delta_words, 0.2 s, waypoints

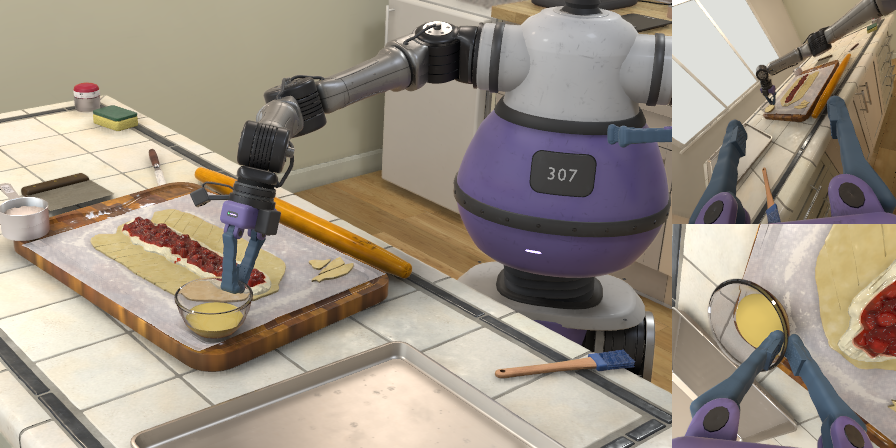R -137 715 1399, -20 93 -32, 48 38 79, 3. L 449 514 1530, -99 7 10, 12 29 95, 100. Camera 797, 1 40 92, 100 -2 0

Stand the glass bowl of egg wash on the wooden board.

R right 0 open 24
